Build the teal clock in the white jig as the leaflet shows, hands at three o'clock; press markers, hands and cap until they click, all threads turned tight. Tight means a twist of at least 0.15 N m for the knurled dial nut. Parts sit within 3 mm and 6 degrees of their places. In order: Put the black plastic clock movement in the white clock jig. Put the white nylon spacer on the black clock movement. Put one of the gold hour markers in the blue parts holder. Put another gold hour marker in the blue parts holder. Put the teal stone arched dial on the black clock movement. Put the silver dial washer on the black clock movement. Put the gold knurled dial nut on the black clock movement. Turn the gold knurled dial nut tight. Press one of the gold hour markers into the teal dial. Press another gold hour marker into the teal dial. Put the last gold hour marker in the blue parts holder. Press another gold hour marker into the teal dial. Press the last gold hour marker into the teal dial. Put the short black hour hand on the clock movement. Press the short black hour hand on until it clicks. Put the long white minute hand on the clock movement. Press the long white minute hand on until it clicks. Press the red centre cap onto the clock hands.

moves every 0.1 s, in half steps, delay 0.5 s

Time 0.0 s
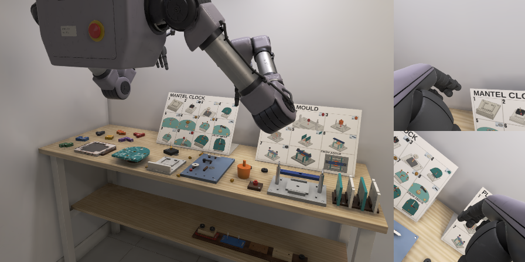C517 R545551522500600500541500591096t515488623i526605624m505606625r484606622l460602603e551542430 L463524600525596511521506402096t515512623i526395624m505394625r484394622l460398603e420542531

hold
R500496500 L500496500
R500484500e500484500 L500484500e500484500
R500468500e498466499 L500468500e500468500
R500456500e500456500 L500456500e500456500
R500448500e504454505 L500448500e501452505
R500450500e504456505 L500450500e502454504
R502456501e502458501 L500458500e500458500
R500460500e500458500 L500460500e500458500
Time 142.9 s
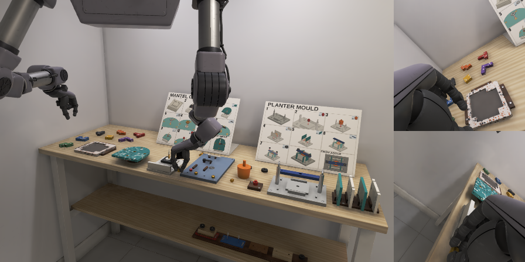C517 R484616511490599504409490541006t515534625i521555626m505554626r488541559l473538554e508527433 L365575546503599513482514403012t515473624i522435625m505457574r489460566l473462559e363525435

hold
hold
B500500501
B503498510
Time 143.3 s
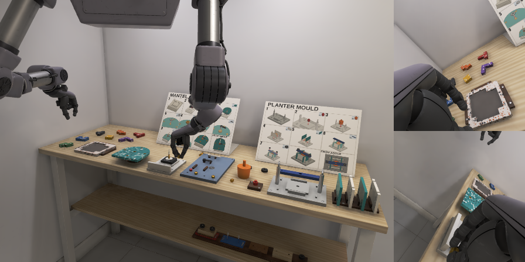C517 R484603511490599504409490541006t515534625i521555626m505553626r488542558l473539553e508524429 L365575546503599513482514403012t515473624i522435625m505457574r489460566l473462559e363525435

B509494527
B515489545
B519487557
B520486562
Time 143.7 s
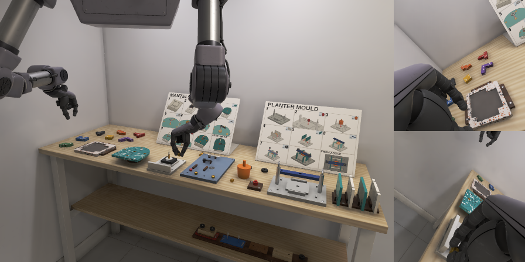C517 R484603511490599504409489541006t515534625i521555626m505553626r488542558l473539553e508524429 L365575546503599513482514403012t515473624i522435625m505457574r489460566l473462559e363525435

B519487559
B516489550
B511492535
R498500499 B505497515
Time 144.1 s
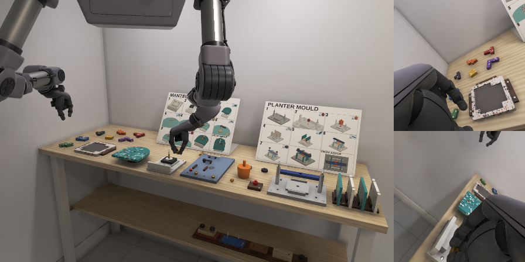C517 R482603520490599503405490530006t515534625i521555626m505553626r488542558l473539553e514524442 L359575541501599514494514401012t515473624i522435625m505457574r489460566l473462559e370525431

hold
hold
hold
hold
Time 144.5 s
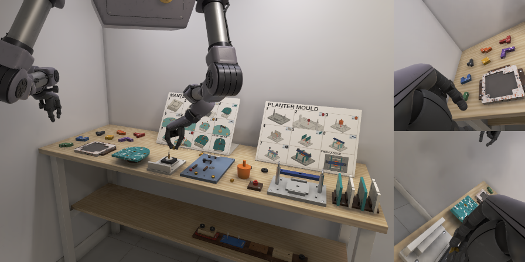C517 R477603532490599501402490515006t515534625i521555626m505553626r488542558l473539553e521524459 L353575534499599514509514401012t515473624i522435625m505457574r489460566l473462559e380525426

hold
R500498519500494500500
R501498540501486498500
R501500564500476496500
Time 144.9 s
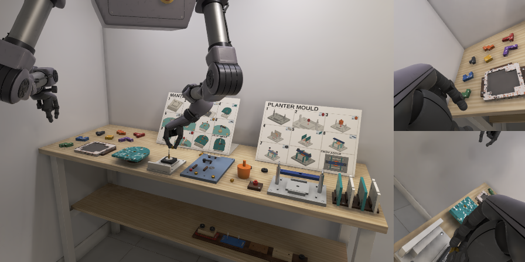C517 R476603532490599501402489515006t515534625i521555626m505553626r488542558l473539553e521524459 L352575533499599514509514401012t515473624i522435625m505457574r489460566l473462559e380525426

R503508576500470496500
R503530588500468496500
R504552586500468496500
R502560585500468496500
R504560582500470496500
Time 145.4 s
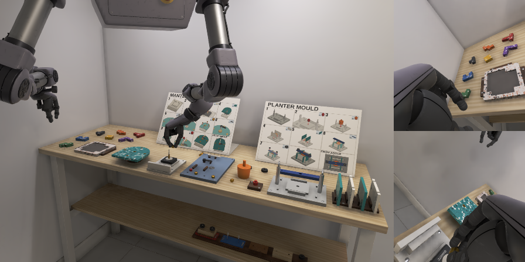C517 R476602537490600501401490508006t515534625i521555626m505553626r488542558l473539553e522529468 L352575533499599514509514401012t515473624i522435625m505457574r489460566l473462559e380525426

R503554572500474496500
R501544557499478497500
R502532536501486498500
R502524520501492498500
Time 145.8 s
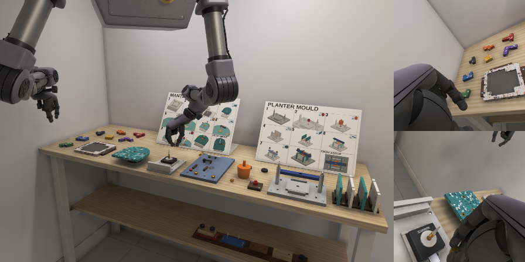C517 R477611556494600499402493483006t515534625i521555626m505553626r488542558l473539553e520537494 L352575533499599514509514401012t515473624i522435625m505457574r489460566l473462559e380525426

R500520507
R498516503
R499510502
hold
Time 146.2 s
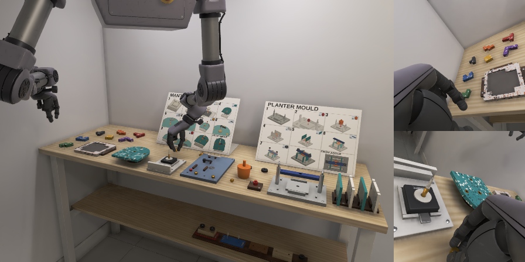C517 R477621570496600498406495465006t515534625i521555626m505553626r488542558l473539553e513538514 L352575533499599514509514401012t515473624i522435625m505457574r489460566l473462559e380525426

hold
R501500498
hold
hold
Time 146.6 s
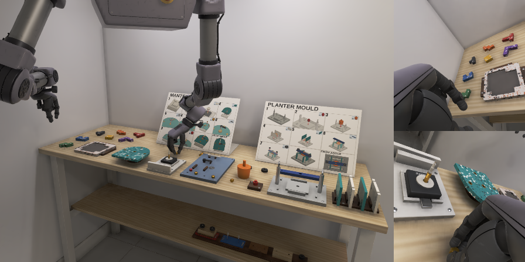C517 R478626572496600498407496463006t515534625i521555626m505553626r488542558l473539553e512538517 L352575533499599514509514401012t515473624i522435625m505457574r489460566l473462559e380525426

Rt500505499i500498500m500497499
Rt500501500i500499500m500499500
Rt500499500i500501500m500501500
hold
Rt500499500i500501500m500501500
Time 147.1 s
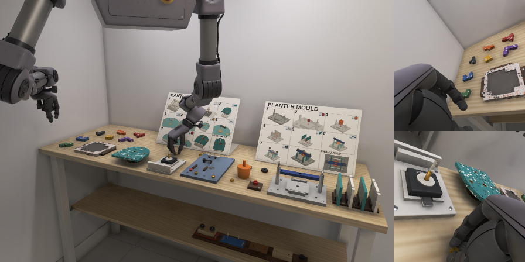C517 R478626572497600498407496463006t515534625i521555626m505553626r488542558l473539553e512538517 L352575533499599514509514401012t515473624i522435625m505457574r489460566l473462559e380525426

Rt500499500i500502500m500502500
Rt500495499i501506499m500506499
Rt500494499i501511499m500513499r500499504l500499503
Rt500492499i501512499m500514499r500499505l500499505
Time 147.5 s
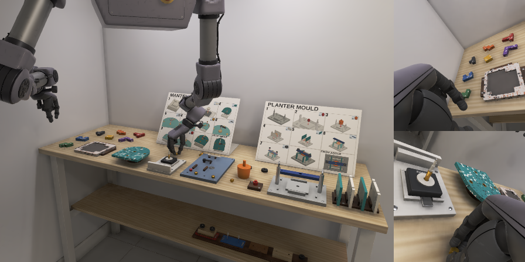C517 R478626572497600498407496463008t515532625i521556626m505554626r488542558l473539553e512538517 L352575533499599514509514401012t515473624i522435625m505457574r489460566l473462559e380525426

Rt500496500i501507500m500508500r500499506
Rt500499500r500500504l500500503
Rt500501500r500500503l500500502
hold
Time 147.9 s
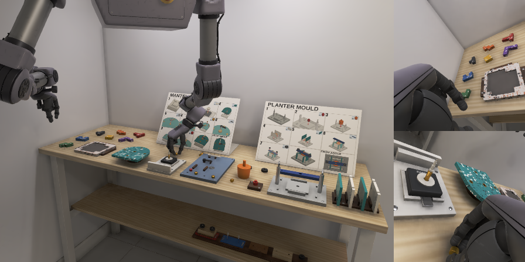C517 R478626572497600498407496463018t515528625i522561625m505560625r488541559l473539553e512538517 L352575533499599514509514401012t515473624i522435625m505457574r489460566l473462559e380525426

hold
R500488500
R500476500
R500472500
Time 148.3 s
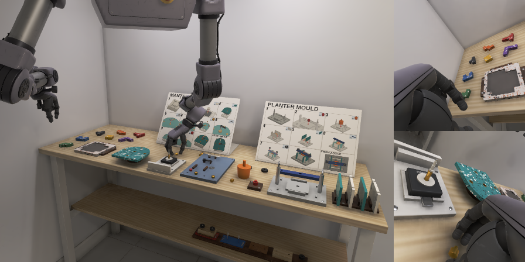C517 R478626572497600498407496463028t515525624i522568625m505568625r489540565l473538559e512538517 L352575533499599514509514401012t515473624i522435625m505457574r489460566l473462559e380525426

R500472500
R500484500
hold
hold
hold
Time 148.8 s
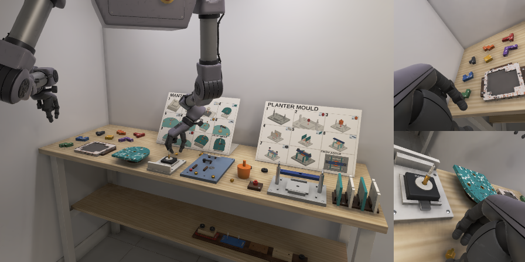C517 R478622572497600498407496463028t515525624i522568625m505568625r489540566l473538559e513538515 L352575533499599514509514401012t515473624i522435625m505457574r489460566l473462559e380525426

Rt500496501i501505502m500496498
Rt499485502i501517503m500484486
Rt500472501i503526502m500476469
Rt500468498i503530498m500481458
Rt501476496m500491465
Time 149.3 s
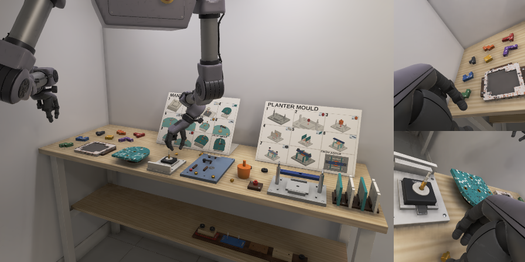C517 R478620572497600498407496463028t515525624i522569625m505568625r489540566l473538559e513538514 L352575533499599514509514401012t515473624i522435625m505457574r489460566l473462559e380525426

Rt500488497m500498483
Rm500499494
Rm500500497
hold
R500498500t500501500i500499500
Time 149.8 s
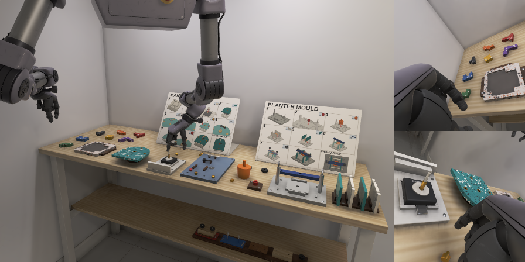C517 R478620572497600498407496463061t515495625i525599626m505544587r489540566l473538559e513538514 L352575533499599514509514401012t515473624i522435625m505457574r489460566l473462559e380525426

R500496500497506501500t500505501i500495500
R502494501495514501500t500508501i499493500
R503494499492520502500t500510501i499493499
R503494499488526504500t500511500
R503496499487532506500t500511500i500495499
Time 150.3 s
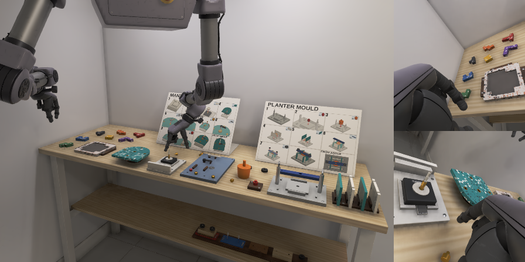C517 R478620572497600498407496463070t515488623i526603625m505543575r489540566l473538559e513538514 L352575533499599514509514401012t515473624i522435625m505457574r489460566l473462559e380525426

R504500500487534506500t500511500i499493500
R503502499488534504500t500511500i499490500
R503502499487532506500t500511500i499489500
R503502499485534505500t500511500i499489500
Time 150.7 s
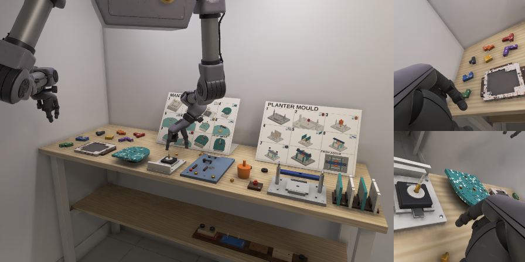C517 R478618572495600494404493475055t515497624i525592626m505543575r489540566l473538559e516538513 L352575533499599514509514401012t515473624i522435625m505457574r489460566l473462559e380525426

R504502500485534505500t500509500i499489500
R503502499487534506500t500508500i499489500
R504502498487534506500t500507500i500495500
R505502499488532504500t500502500i500495500
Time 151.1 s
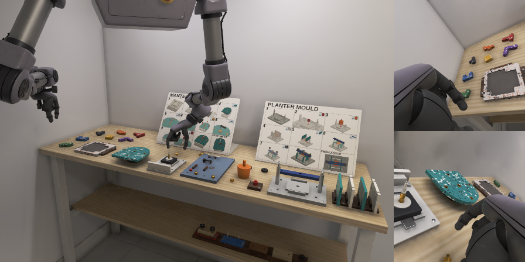C517 R478618571488598486401488500037t515511624i524583626m505543575r489540566l473538559e521537511 L352575533499599514509514401012t515473624i522435625m505457574r489460566l473462559e380525426

R503502499488532504500t500503500
R503502499485534505500t500501500
R503502499485534505500t500506499i499493498m500500498r500500499l500500499
R504502498487534506500t500502500i500499500m500501500r500500501l500500501
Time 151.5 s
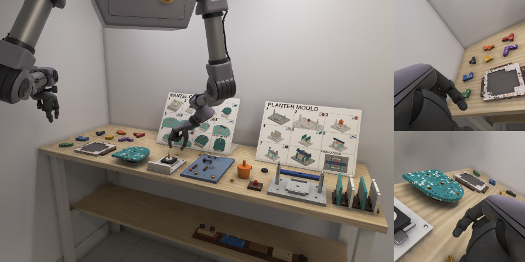C517 R479618571479595479406485529018t515523624i522569626m505543575r489540566l473538559e525537508 L352575533499599514509514401012t515473624i522435625m505457574r489460566l473462559e380525426

R504502498488532504500i500501500
R504504498487534506500m500500501l500500501
R503502499487534506500
R504502498486534503500
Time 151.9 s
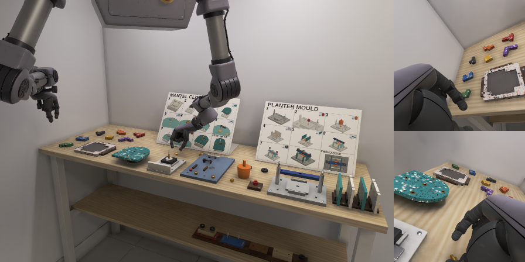C517 R479619571471592475415487551015t515525624i522566626m505543575r489540566l473538559e528536505 L352575533499599514509514401012t515473624i522435625m505457574r489460566l473462559e380525426

R504502498488532504500
R502504497487534506500
R504504498487534506500
R502502497486534503500
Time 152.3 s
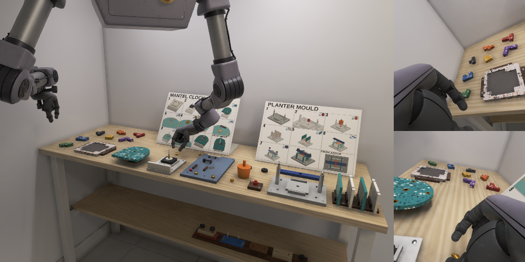C517 R479619570459588475433490574013t515527624i522566625m505544574r489540566l473538560e530535500 L352575533499599514509514401012t515473624i522435625m505457574r489460566l473462559e380525426

R504502498486532503500
R502504497487532506500
R502506497487534506500
R502508497488532504500
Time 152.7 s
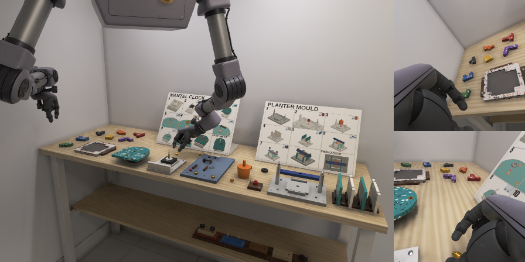C517 R480619570451584477451495587013t515527624i522566625m505543574r489540566l473538560e530535495 L352575533499599514509514401012t515473624i522435625m505457574r489460566l473462559e380525426

R504510498489528503500
R504508498492522502500
R501506498495516501500
R500504500497508501500
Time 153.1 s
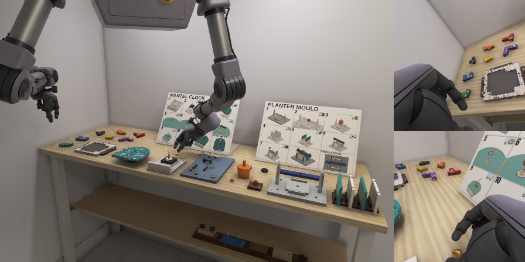C517 R480620570441579482477505597013t515527624i522566625m505543574r489540566l473538560e528535490 L352575533499599514509514401012t515473624i522435625m505457574r489460566l473462559e380525426

hold
R500500500
hold
R500502500
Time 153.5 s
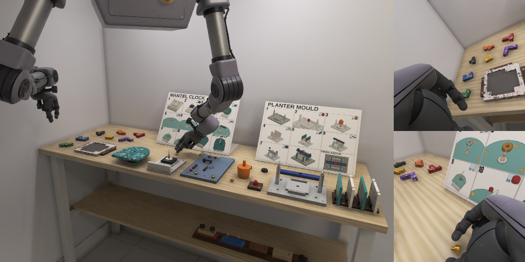C517 R481621569438577487493511599013t515527624i522566625m505543574r489540566l473538560e526535487 L352575533499599514509514401012t515473624i522435625m505457574r489460566l473462559e380525426

R499508509
R499516518498502499500
R499518518
R499518509
R502516504
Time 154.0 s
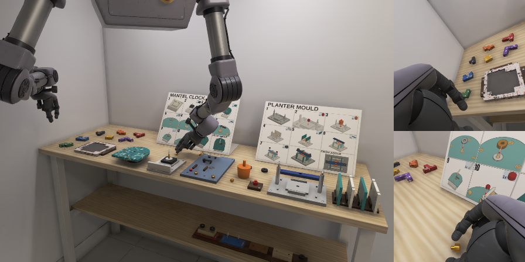C517 R480622569437577488495512599013t515527624i522566625m505543574r489540566l473538560e525535487 L352575533499599514509514401012t515473624i522435625m505457574r489460566l473462559e380525426

R502516501
hold
hold
Rt500502500i500500501
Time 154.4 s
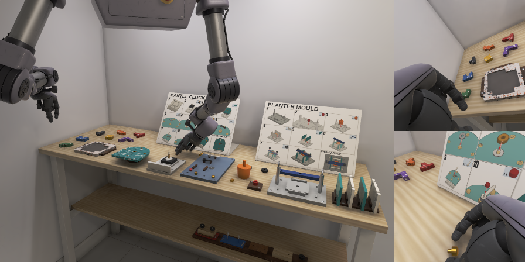C517 R480625572437577488496512599013t515527624i522566625m505543574r489540566l473538560e524536491 L352575533499599514509514401012t515473624i522435625m505457574r489460566l473462559e380525426

Rt500505500i500497500
Rt500506500i500496500
Ri500495500
Rt499505500i499495500
